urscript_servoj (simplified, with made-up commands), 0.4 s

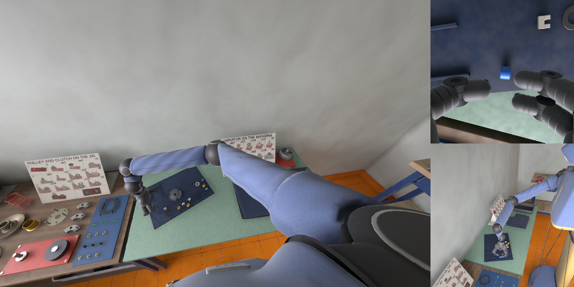R joints 61 -3 -92 77 -82 -32 -17, 626 251 829, 6 -1 -100, -99 -9 -6, 24, tips 0 -24 159, 15 22 160, -15 22 160. Torso joints 914. Base. Camera 138 -25 1734, 69 -21 -69, -29 -96 0
servoj([1.0645, -0.0530, -1.6101, 1.3393, -1.4294, -0.5517, -0.2901])
rq_move(215)
set_thumb([0.000, -0.024, 0.159])
set_index([0.015, 0.022, 0.160])
set_middle([-0.015, 0.022, 0.160])
set_torso([0.914])
set_base([0.000, 0.000, 0.0000])

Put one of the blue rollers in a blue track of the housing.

servoj([1.0918, -0.0587, -1.6339, 1.3103, -1.4129, -0.4604, -0.2251])
rq_move(214)
set_middle([-0.015, 0.023, 0.160])
set_base([0.000, 0.000, -0.0003])
